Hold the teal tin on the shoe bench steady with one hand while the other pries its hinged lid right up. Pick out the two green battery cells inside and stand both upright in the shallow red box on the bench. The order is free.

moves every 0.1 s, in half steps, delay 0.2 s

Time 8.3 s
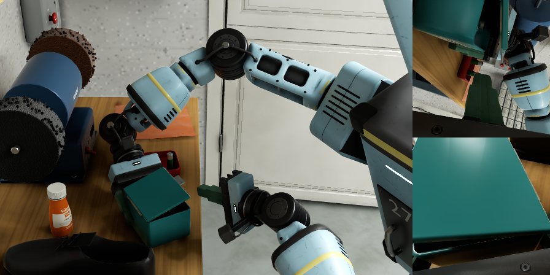C530 R476684486543550425413500450098e515615547 L500665487429521567485402515000e570666381

R500504500 L475498513
R500506500 L466500517
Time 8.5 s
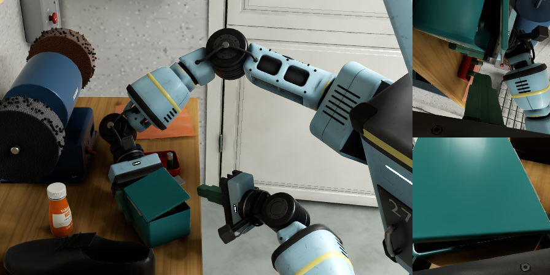C530 R476684486543550425413500450098e515615547 L499665487429521567485402515000e570666381

R500508500 L460502516
L463500512
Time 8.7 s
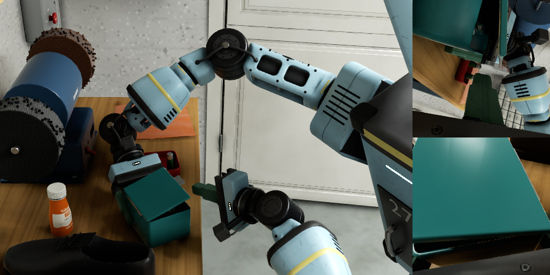C530 R476684486543550425413500450098e515615547 L496665489429520567485402514000e570666383

L464494504
L471484492
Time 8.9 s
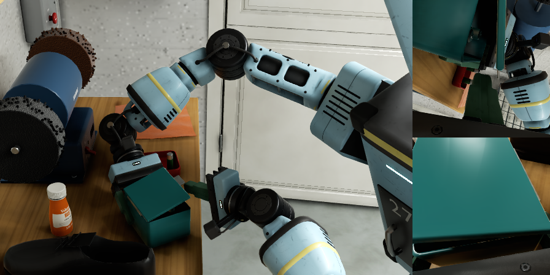C530 R476684486543550425413500450098e515615547 L491665491429521567485402514000e568663387

L477474479
L480466468
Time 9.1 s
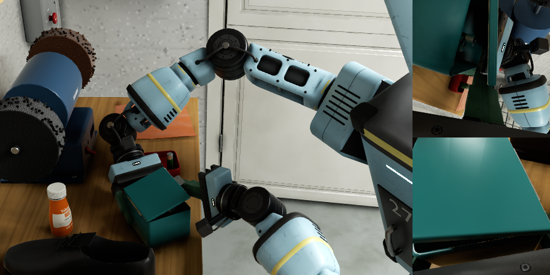C530 R476684486543550425413500450098e515615547 L488664490429521567485402514000e567660388

L479464459
L476466447
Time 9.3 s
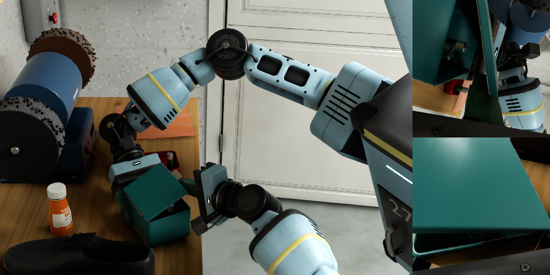C530 R476684486543550425413500450098e515615547 L486660488429520567485402514000e566656385

L472470437
L470472438
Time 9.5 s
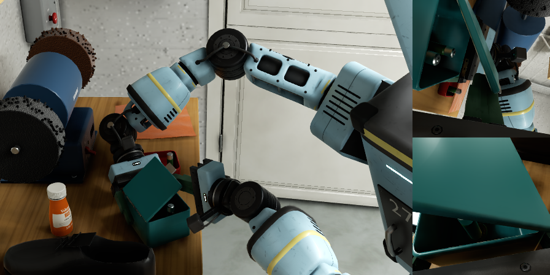C530 R476684486543550425413500450098e515615547 L484657484429520567485402514000e566654383

L466478443e499442465
L454488453e496438486
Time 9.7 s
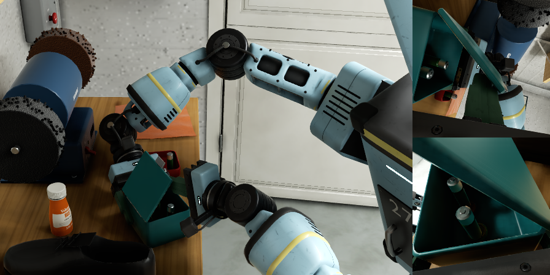C530 R476684486543550425413500450098e515615547 L481653475429521567485402514000e566647376

L446496463
L456500476
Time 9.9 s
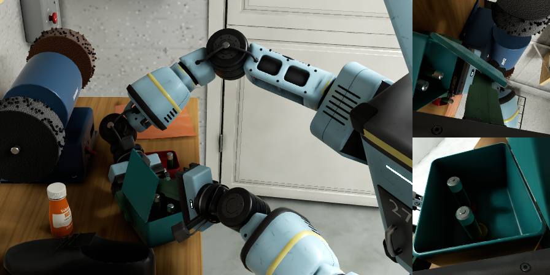C530 R476684486543550425413500450098e515615547 L476651470429521567485402514000e565640374

L473500484
L492500495
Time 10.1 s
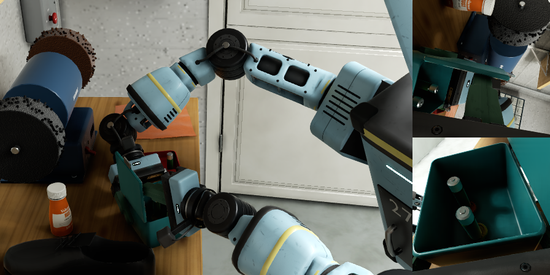C530 R476684486543550425413500450098e515615547 L471651467429521567485402514000e565635375

L505500504
hold
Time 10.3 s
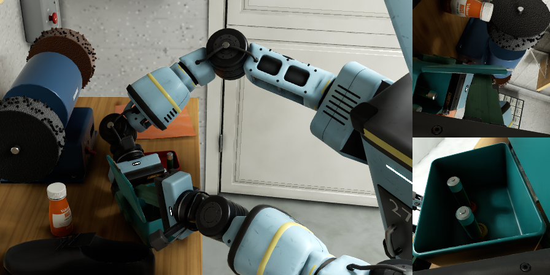C530 R476684486543550425413500450098e515615547 L470651466429521567485402514000e565634376

L502500503
hold
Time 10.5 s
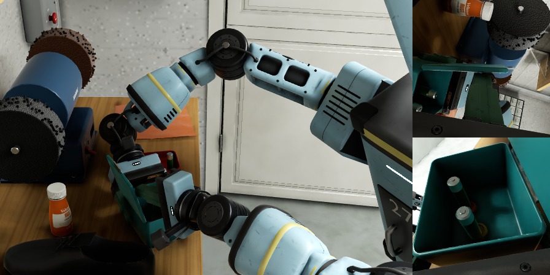C530 R476684486543550425413500450098e515615547 L471651466429521567485402514000e565635375

hold
R501506502500498500512 L510500496
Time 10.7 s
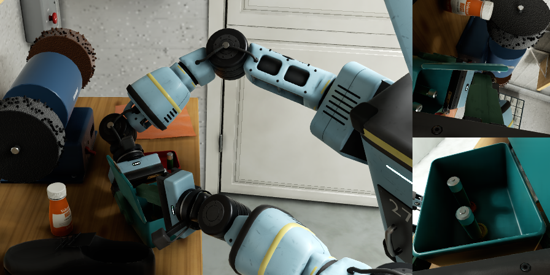C530 R476684486543550425413500450098e515615547 L471651467429521567485402514000e565635375

R501504502 L523496492
R499500503501500502500 L540490482
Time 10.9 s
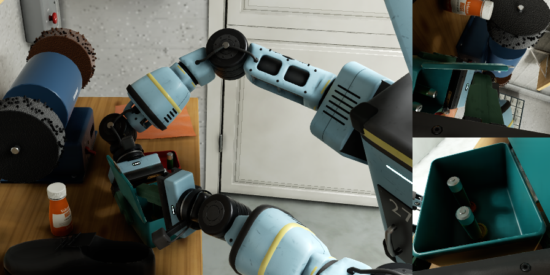C530 R476684486543551425413500450101e515615547 L472651467429521567485402514000e565636374

R496492505504500502500 L556482472
R492488517510500505500 L563476460
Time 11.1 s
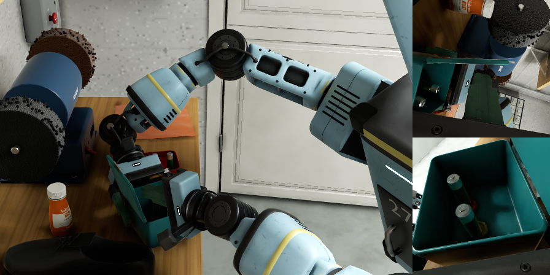C530 R476684486543551425413500450110e515615547 L475650466429521567485402514000e566637373

R483486530515500509500 L559472455
R479480537519500512500 L558470454
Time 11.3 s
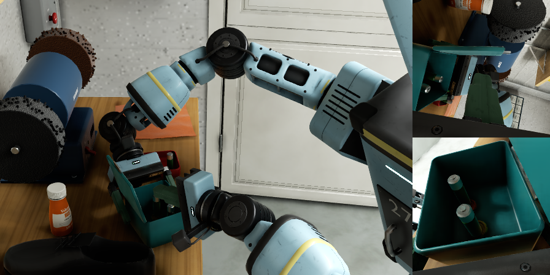C530 R475683487543553427413500450110e515615547 L481648462429521567485402514000e568640366

R478474540523500514500 L558470454
R479468537526500515500 L558470454
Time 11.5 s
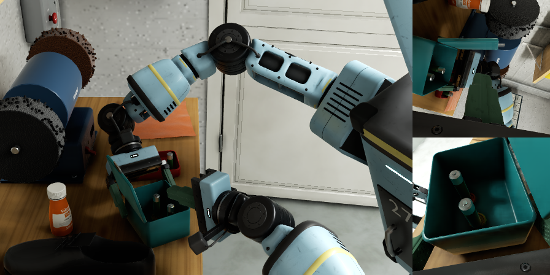C530 R473681492540561431413500450110e516611548 L490644455428521567485402514000e574640356

R482466535525500513500 L555470456e537476446
R485468528521500511500 L542478466
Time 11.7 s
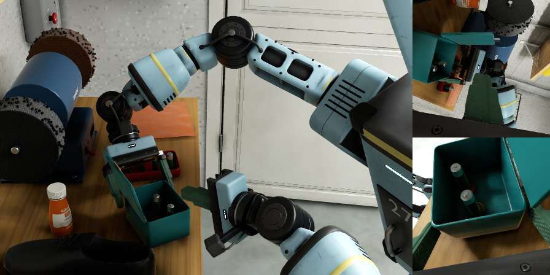C530 R471678495537567436413500450110e517608548 L494641451428521567485402514000e576640352

R488474519517500508500 L527486478
R492486510 L512494490
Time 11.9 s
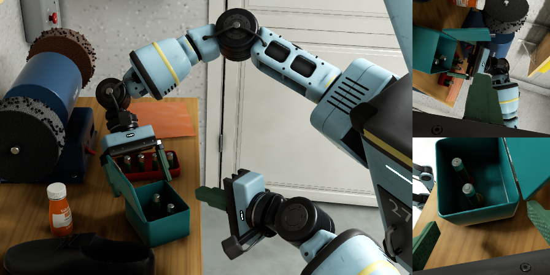C530 R469674499533574442413500450110e519604548 L500638447428521567485402514000e580638346

R498496504504500502500
hold
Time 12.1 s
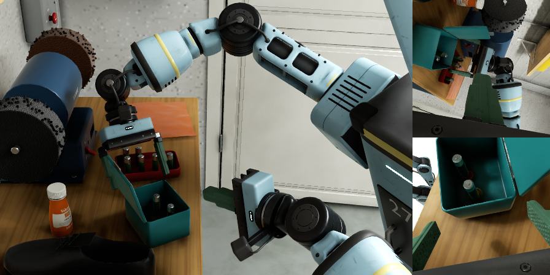C530 R468671501531578446413500450110e520600547 L503637445429521567485402514000e583636343

hold
R502494499505500504460
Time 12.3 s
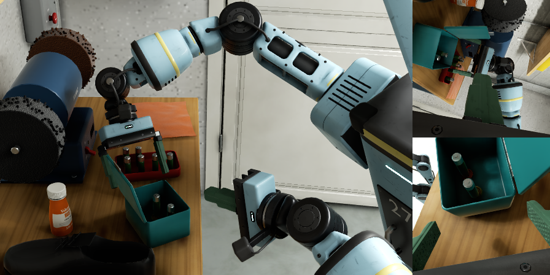C530 R467672501531579447413500450110e520600547 L503637445429521567485402514000e583636343

R501488497513500509460
R502482496522500512460
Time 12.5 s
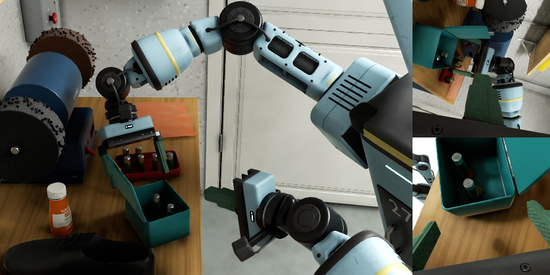C530 R468671501530580448413500450107e521599547 L503637445429521567485402514000e583636343

R507482493527500513460
R513486487531500516460e522452482
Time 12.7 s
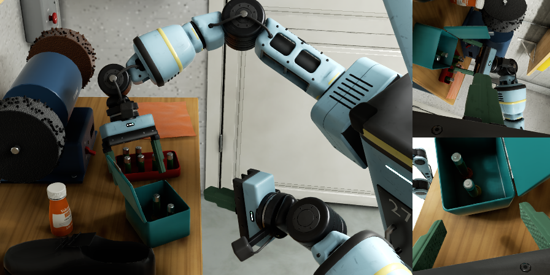C530 R468669501526585454413500450078e523594546 L503637445429521567485402514000e583636343

R517492482531502516463e521458484
R519500478530502517500e520460480
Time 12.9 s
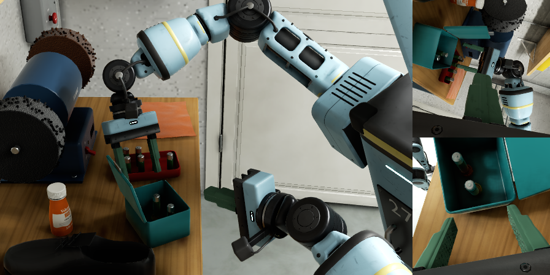C530 R469668499521591465413500450050e525589544 L503637445429521567485402514000e583636343

R522504474530500517500e518462472
R525506472530500517500e515464464
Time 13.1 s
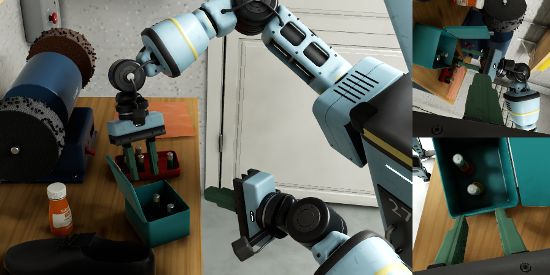C530 R471667497514596475413500451027e527584542 L503637445429521567485402514000e583636343

R525504472530500517500e513464461
R521504477525500513500e510472463
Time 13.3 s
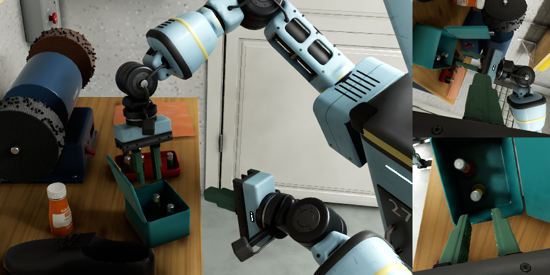C530 R474668494508599486413500451027e529580538 L503637445429521567485402514000e583636343

R514502484517500508500e507480470
R506502494508500505500e502492485
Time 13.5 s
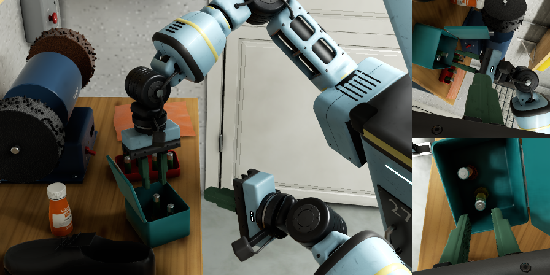C530 R476668491502600496413500450027e530577533 L503637445429521567485402514000e583636343

hold
R500500500 L500500500
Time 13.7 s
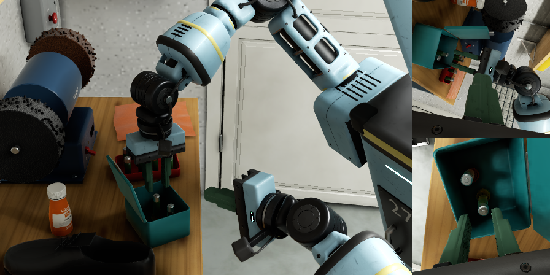C530 R477668490500600500413500451027e531576531 L503637445429521567485402514000e583636343

hold
R500502500
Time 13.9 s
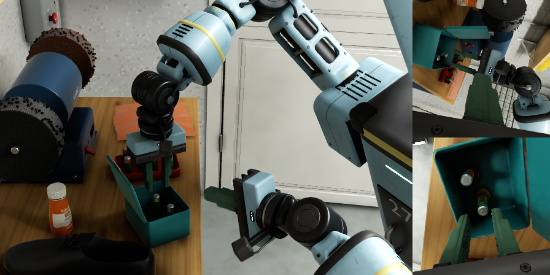C530 R477668490500600500413500451027e531576532 L503637445429521567485402514000e583636343

R500514500502502499500e490512506
R497526499e481524512
R497538499e478530514
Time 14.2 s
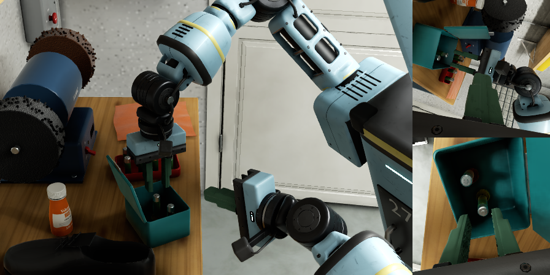C530 R477669490500600500413500451027e530577532 L503637445429521567485402514000e583636343

R497540499e479530516
R500534500e482526513
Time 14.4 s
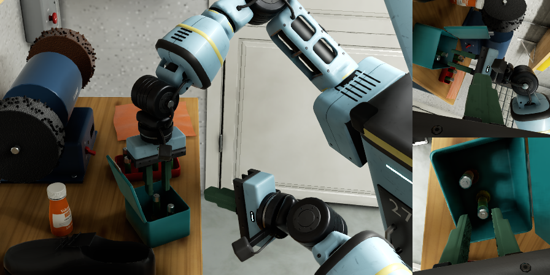C530 R477672490500600500413501451027e527580533 L503637445429521567485402514000e583636343

R500522500e489518509
R500512500e494510506
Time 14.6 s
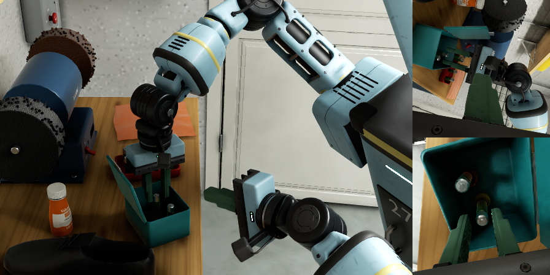C530 R476677490500600500413501451027e525583535 L503637445429521567485402514000e583636343

hold
hold
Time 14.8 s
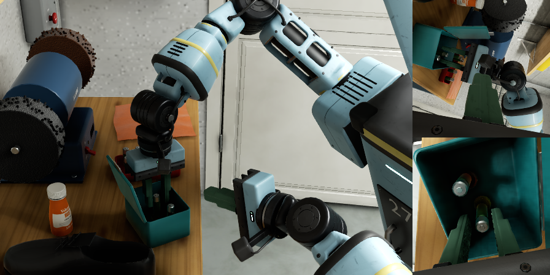C530 R476678490500600501413501451027e525584535 L503637445429521567485402514000e583636343

hold
R500500500500500500473
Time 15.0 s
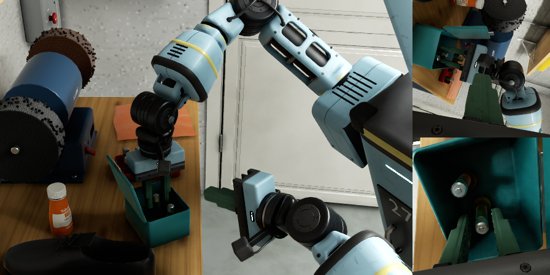C530 R476679490500600500413500451027e525584536 L503637445429521567485402514000e583636343

hold
hold
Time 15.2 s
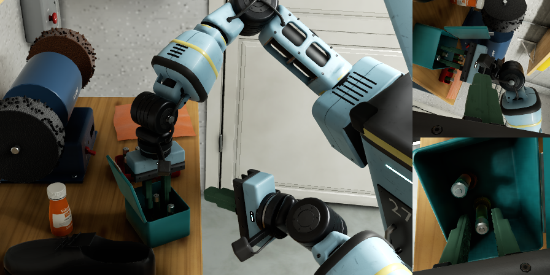C530 R476679490500600500413500451024e525584536 L503637445429521567485402514000e583636343

hold
hold
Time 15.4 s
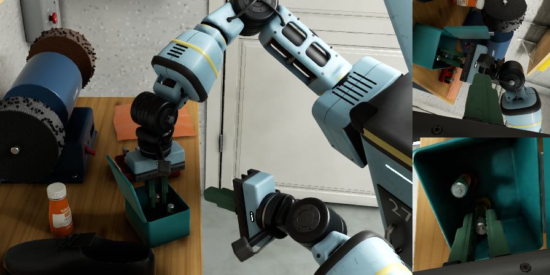C530 R476679490500600500413500451013e525584536 L503637445429521567485402514000e583636343

hold
R500482500e504502514
R500462500e507506526
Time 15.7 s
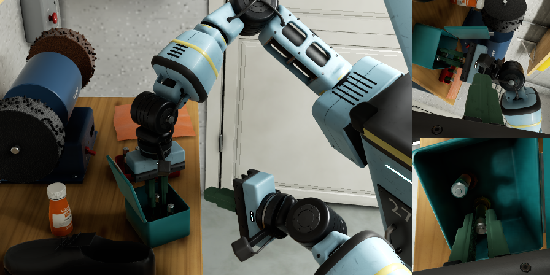C530 R476679490500600500413500451013e525584536 L503637445429521567485402514000e583636343

R500440500e511508533
R502428503e512510537
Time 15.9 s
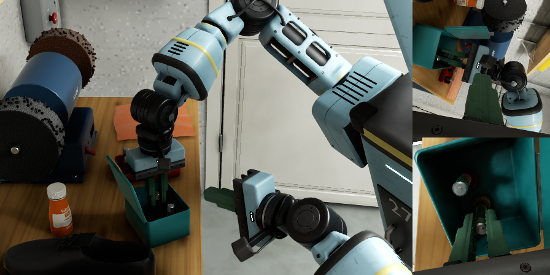C530 R476675490500600500413500451013e525585538 L503637445429521567485402514000e583636343

R499428522500502500500e515510543
R493442545500504500500e521508544
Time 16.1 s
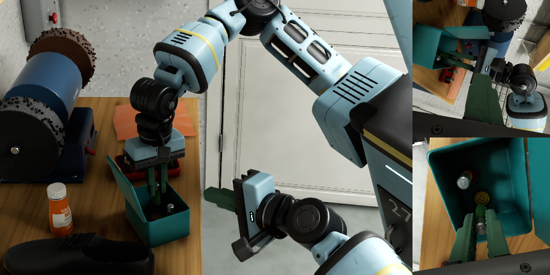C530 R477667490500600500413500451013e527586543 L503637445429521567485402514000e583636343

R491470572500508500500
R489494592500510500500
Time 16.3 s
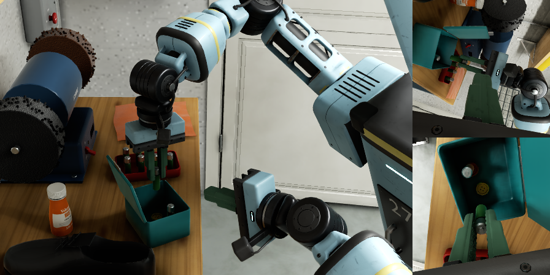C530 R476661493500600500412500452013e528586545 L503637445429521567485402514000e583636343

R489504599502510499500
R488506597502508499500
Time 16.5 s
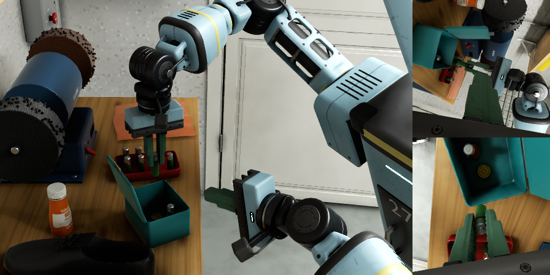C530 R475659502500600500411500455013e530588551 L503637445429521567485402514000e583636343

R488506597500508500500
R488506600500510500500
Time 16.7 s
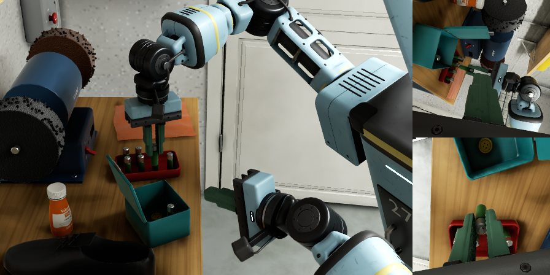C530 R473660515500600500409500459013e534593560 L503637445429521567485402514000e583636343

R488504600503510501500
R489506592503510501500
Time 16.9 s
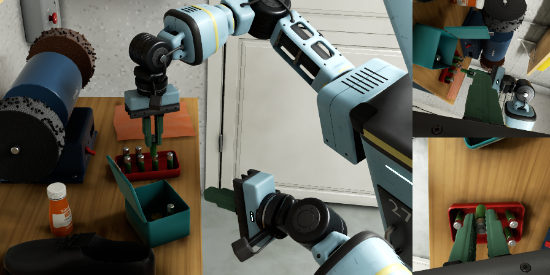C530 R472661523500600499408500461013e536595564 L503637445429521567485402514000e583636343

R492514566
R496522538500504500500
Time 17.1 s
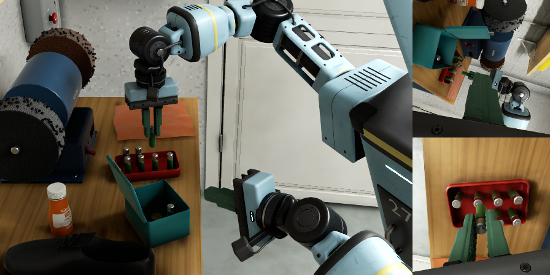C530 R471661534500600500406500465013e539599568 L503637445429521567485402514000e583636343

R498516515
hold
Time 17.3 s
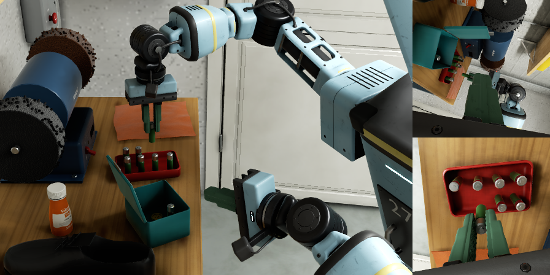C530 R470664541500600500406500467013e540603572 L503637445429521567485402514000e583636343

hold
hold
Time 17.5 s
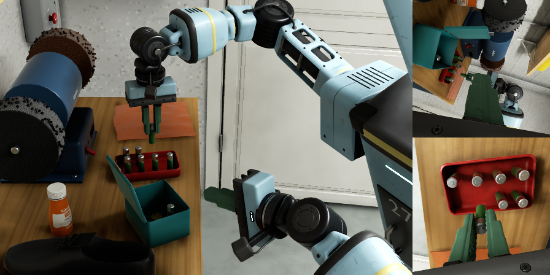C530 R470665542500600500405500467013e541604573 L503637445429521567485402514000e583636343

R500500500
R501508502
R504524502
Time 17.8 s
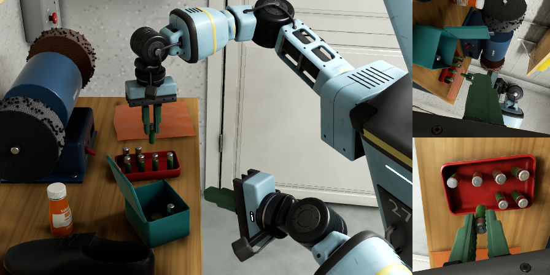C530 R470665542500600500405500467013e541604573 L503637445429521567485402514000e583636343

R506542501
R504558502503500501500
